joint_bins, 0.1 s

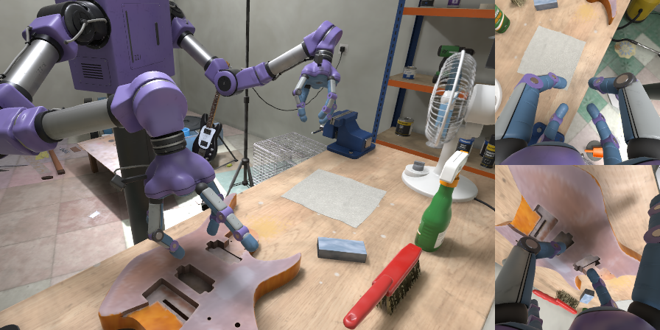R joints 9 60 102 90 -111 -24, 559 -558 90, 26 -9 -96, 34 94 0, 66, tips 0 -44 179, 146 0 158, 0 42 179, -146 0 158. L joints 49 -10 73 94 -154 131, 690 25 178, 0 -54 -84, -71 -59 39, 64, tips 0 42 179, 42 0 179, 0 -42 179, -42 0 179. Camera 808 -1003 504, -28 85 -45, 95 32 2

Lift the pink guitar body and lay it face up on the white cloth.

128 124 126 124 129 126 86 128 128 128 128 128 128 128 128 128 128 128 128 128 128 128 128 128 128 84 128 128 128 128 128 128 128 128 128 128 128 128
